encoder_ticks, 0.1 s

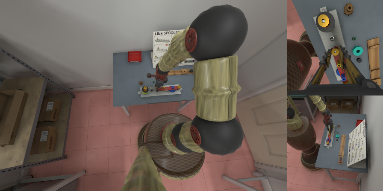R joints -9 3 42 114 1 21 110, 412 61 72, 0 0 -100, 98 -20 0, 26. Torso joints 239. Camera 31 191 904, 36 -2 -93, -4 -100 0
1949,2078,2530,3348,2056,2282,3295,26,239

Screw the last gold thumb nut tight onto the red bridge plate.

1948,2080,2527,3349,2053,2283,3628,41,239
